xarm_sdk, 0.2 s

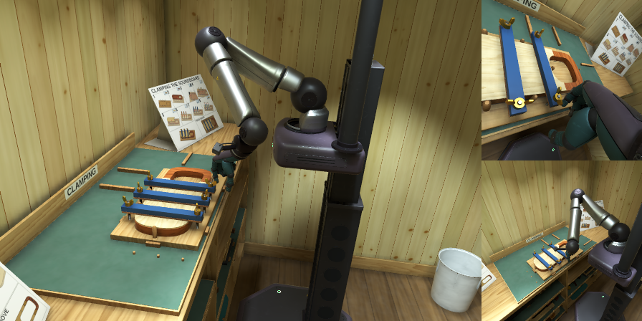R 301 169 106, 0 -1 -100, 74 -68 1, 31, tips 15 16 124, 14 80 125, 7 43 74, -10 41 66, -21 40 59. Base. Camera 115 1186 647, 12 -91 -41, -99 -15 5
arm.set_servo_cartesian([300.7, 169.3, 106.3, 179.5, 0.3, 47.4])
arm.set_gripper_position(271)
arm.move_thumb(15.2, 16.2, 124.2)
arm.move_index(14.0, 80.2, 125.2)
arm.move_middle(6.5, 43.3, 73.9)
arm.move_ring(-9.6, 40.5, 66.3)
arm.move_little(-21.1, 39.6, 59.3)
base.move(0.0, 0.0, 0.0)

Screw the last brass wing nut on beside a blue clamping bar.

arm.set_servo_cartesian([304.5, 179.3, 106.8, 179.7, 0.1, 47.6])
arm.set_gripper_position(123)
arm.move_thumb(15.3, 16.2, 124.3)
arm.move_index(16.2, 70.2, 124.2)
arm.move_middle(6.5, 43.8, 73.2)
arm.move_ring(-9.6, 40.2, 66.1)
arm.move_little(-21.8, 39.5, 58.7)
base.move(0.0, 0.2, 0.0)
